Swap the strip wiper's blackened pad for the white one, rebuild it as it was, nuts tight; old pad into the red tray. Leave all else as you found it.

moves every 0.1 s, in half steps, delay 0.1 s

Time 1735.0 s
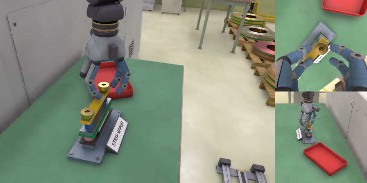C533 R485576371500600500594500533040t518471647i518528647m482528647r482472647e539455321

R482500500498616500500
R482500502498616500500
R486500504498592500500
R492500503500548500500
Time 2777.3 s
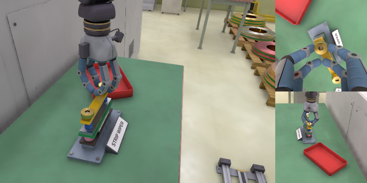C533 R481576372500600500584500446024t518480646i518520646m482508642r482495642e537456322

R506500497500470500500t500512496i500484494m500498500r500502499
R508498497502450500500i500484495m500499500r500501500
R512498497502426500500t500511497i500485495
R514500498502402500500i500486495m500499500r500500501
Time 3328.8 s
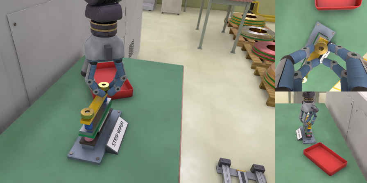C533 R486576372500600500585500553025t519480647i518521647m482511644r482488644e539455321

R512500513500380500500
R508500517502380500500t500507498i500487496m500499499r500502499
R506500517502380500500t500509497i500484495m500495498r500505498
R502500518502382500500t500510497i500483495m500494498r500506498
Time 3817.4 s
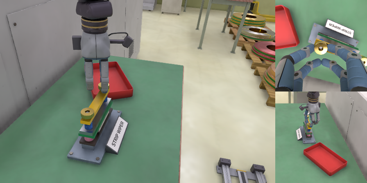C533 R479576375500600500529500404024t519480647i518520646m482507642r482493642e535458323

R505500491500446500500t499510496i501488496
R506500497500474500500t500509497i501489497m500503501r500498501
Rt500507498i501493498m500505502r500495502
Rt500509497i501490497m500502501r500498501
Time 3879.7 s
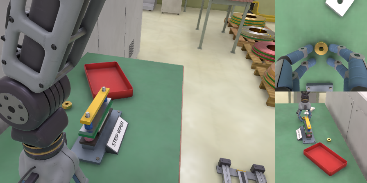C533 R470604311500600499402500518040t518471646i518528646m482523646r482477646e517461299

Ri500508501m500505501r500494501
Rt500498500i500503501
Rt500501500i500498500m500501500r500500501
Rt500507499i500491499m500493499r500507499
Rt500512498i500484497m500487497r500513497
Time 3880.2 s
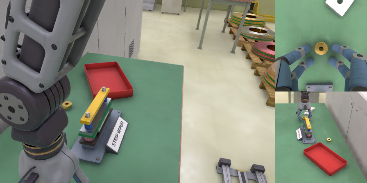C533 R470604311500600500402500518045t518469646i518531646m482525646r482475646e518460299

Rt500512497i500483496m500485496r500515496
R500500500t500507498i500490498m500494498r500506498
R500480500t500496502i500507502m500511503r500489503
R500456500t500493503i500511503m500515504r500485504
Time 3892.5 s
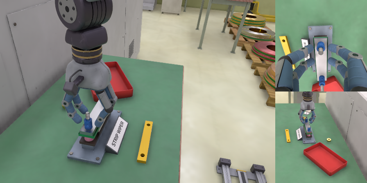C533 R479584352499600501402499519026t518479646i518521647m482521647r482479646e535454314

Rt500505500i500494499m500494500r500505500
Rt501500500i500498499m500498499
Rt500503498i500491497m500495497r500504498
Rt500508496i500485494m500489495r500511495
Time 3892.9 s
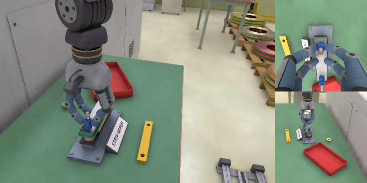C533 R479584352500600501402499519017t519484647i518517647m482514646r482486646e535454314

Rt500512495i500482493m500485494r500515493
Rm500489495r500511495
Rt500512496m500493497
Rt500508497i500489496m500498499r500502499
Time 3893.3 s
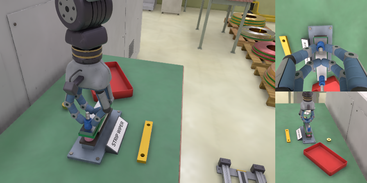C533 R479584352499600501402499519013t519485646i518514646m482506643r482494643e535454314

Rt500505498i500493498m500502501r500498501
hold
hold
R500480500
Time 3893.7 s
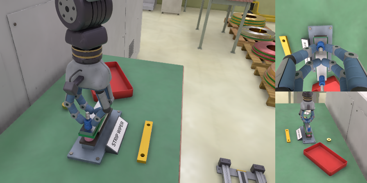C533 R479584352500600501402499519014t519485646i518515647m482507644r482492644e535454314

R500458500
R500436500
R500426498
R502416498
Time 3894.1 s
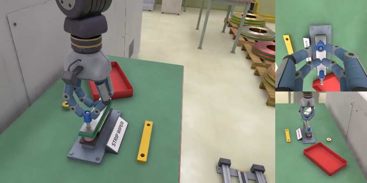C533 R479575352500600501402499519014t519485646i518515647m482508644r482492644e540451310

R499418492
R494432464
R488452433
R485478405
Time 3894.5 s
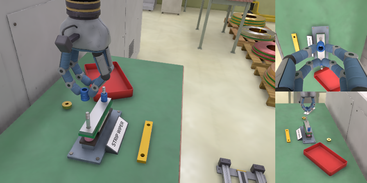C533 R479561350499600501402499519014t519485646i518515647m482508644r482492644e546447305

R482506397
R484546413
R487578441t500506498i501490497m500499500r500501500
R493602473t500507498i501489496m500497499r500503499
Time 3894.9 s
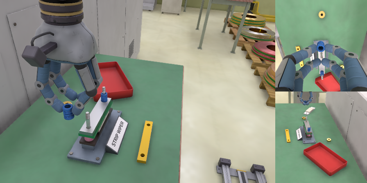C533 R475561331500600502402499519014t519485646i518515647m482508644r482492644e547446298

R497610490498500500500t500509497i501487495m500495498r500505498
R500612500t500510496i501486494m500494497r500506497
R500608502t500511495i501484493m500493497r500507497
R500600502i501483493m500493497r500507497
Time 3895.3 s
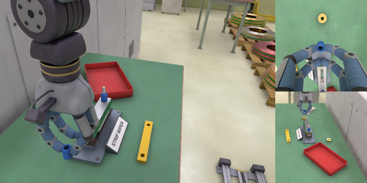C533 R474583327500600501402500519013t519485646i518514647m482506643r482493643e535451302

R500586502i501483493
R500560502i501483493
R500536500i501484493
R500516500t500507498i501489496m500498500r500502500
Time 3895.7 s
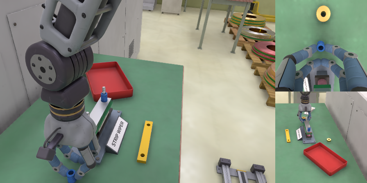C533 R475601327500600500402500519012t519486646i518514646m482506643r482494643e522459307

Rt500504499i501493498m500502501r500498501
Ri501493498
Ri501493497
Rt500504499i501495498
Rt500501500i500498500
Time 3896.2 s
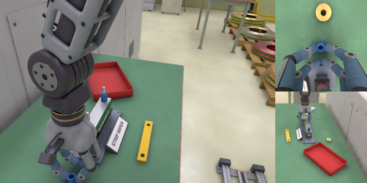C533 R475602327499600500402499519013t519485646i518514646m482508644r482492644e522459308

Rt500499500i500500501
Ri500501500
Rt500499500m500501500r500499500
Rt500499500i500501499m500502500r500498500
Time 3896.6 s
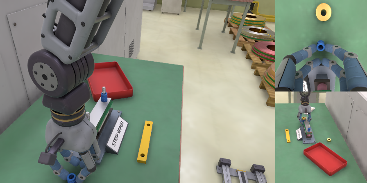C533 R475602327499600500402499519015t519484647i518515647m482508644r482492644e522459308

Rt500497500i500503500m500504500r500496500
Rt500493500i500507500m500510501r500490501
Ri500507500m500512502r500489502
Rm500511502r500490502
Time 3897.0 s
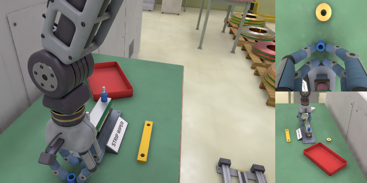C533 R475602327499600500402499519024t519479647i518519647m482514644r482486644e522459308

hold
Rm500504501r500496501
hold
hold
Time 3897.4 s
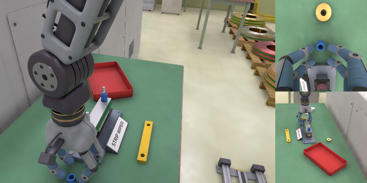C533 R475602327499600500402499519030t519477647i518523647m482523646r482477646e522459308

R500482500
R500460500
R500428498
R500406498
R500390498
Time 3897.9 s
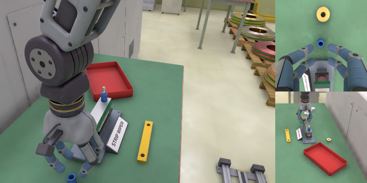C533 R475592327499600500402499519030t519477647i518523647m482523646r482477647e531453304

R502388500
R502386500
R503390506
R505402530
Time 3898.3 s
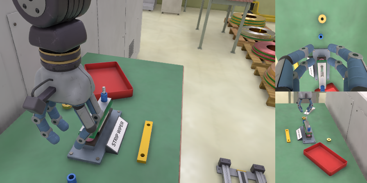C533 R475569327499600501402499519030t519477647i518523647m482523646r482477647e545447298

R511420557
R516452587
R518482603
R521500612
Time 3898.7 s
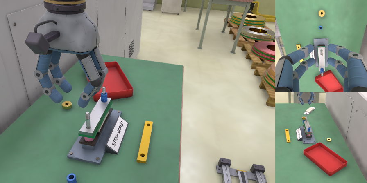C533 R477555340499600500402499519030t519477647i518523647m482523646r482477647e549446301

R521500612
R521500612
R521502610
R518514607
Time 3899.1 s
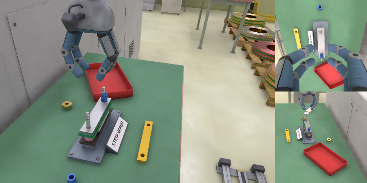C533 R481555363500600500402500519030t519477647i518523647m482523646r482477647e546449311

R517534595
R512564567
R506588538
R502600514
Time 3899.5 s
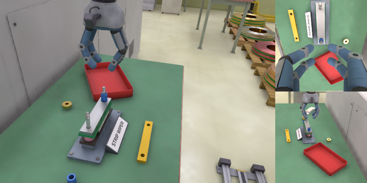C533 R484564380500600500402500519030t519477647i518523647m482523646r482477647e541455322

R500596504
R500574500
R498550498
R500524498
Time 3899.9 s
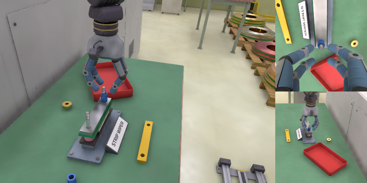C533 R484580381500600500402500519030t519477647i518523647m482523646r482477647e536459327

hold
hold
hold
Rt500502500i500498500m500499500r500502500
Rt500505500i500495500m500495500r500505500
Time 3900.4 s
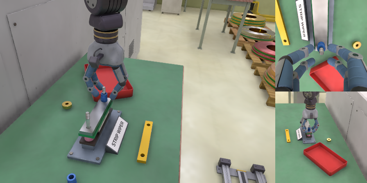C533 R484583380500600500402500519030t519477647i518523647m482523646r482477647e535460328

Rt500508500i500491500m500492500r500508500
Rt500505500i500495500m500495500r500505500
Rt500505500i500495500m500495500r500505500
Rt500501500i500499500m500499500r500501500
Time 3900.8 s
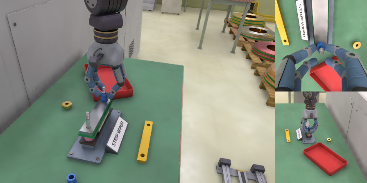C533 R484583380500600500402500519017t519484647i518517647m482516647r482484647e535460328

Rt500505498i500492497m500493497r500507497
Rt500508496i500486494m500488495r500512495
Rt500511495i500483492m500485493r500515493
Ri500484494m500489496r500511496
Rt500511496i500484494
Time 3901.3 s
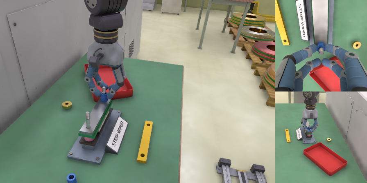C533 R484583380500600500402500519014t519485646i518515646m482506642r482494642e535460328

hold
hold
R498482500
R498460500
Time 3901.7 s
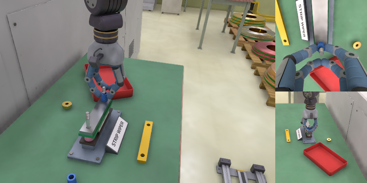C533 R484583380500600500402500519013t519485646i518515646m482506643r482494643e536460328

R500438498
R500428498
R502420500
R507424505500498500500
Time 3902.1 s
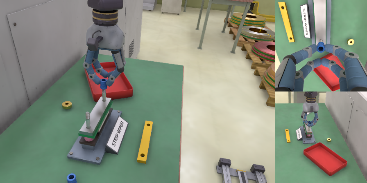C533 R484569380500600500402500519013t519485646i518515646m482506643r482494643e540455323

R535444522
R565468543
R587488558
R594498562
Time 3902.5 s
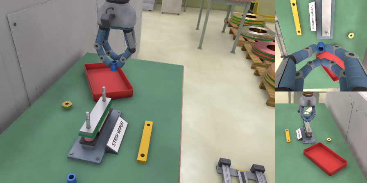C533 R495560388499600500402499518013t519485646i518515646m482506643r482494643e548452323

R596506563
R594514562
R581538555
R566564545
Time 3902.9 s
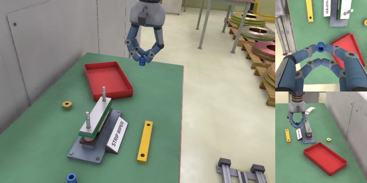C533 R512562399499600500402499518013t519485646i518515646m482506643r482494643e553453326

R544588529
R524600515
R507606505
R500606502
